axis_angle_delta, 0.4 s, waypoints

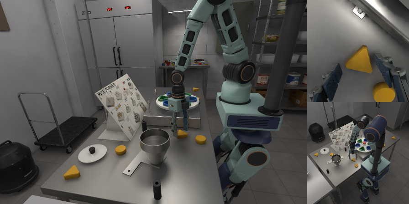R 296 114 41, -6 4 -100, -61 -79 0, 70. Base. Camera 257 839 502, 22 -90 -38, -98 -21 -6

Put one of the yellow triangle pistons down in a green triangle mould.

position: 0.0 0.0 -0.8; rotation: 0.26 -0.25 0.93 0.3
base: 0.0 0.0 0.0
